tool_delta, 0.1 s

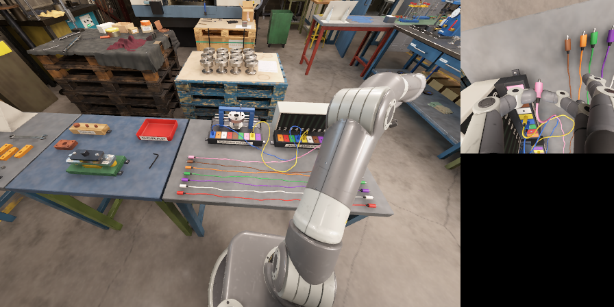R 565 554 532, -9 99 6, -30 3 -95, 7, tips 0 -13 159, 30 94 176, 0 17 161, -30 94 177. Base. Camera 676, 0 77 63, 100 0 0

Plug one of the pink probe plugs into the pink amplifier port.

R490486500504476508493t500523482i500500500m500464473r500500500 B500500500
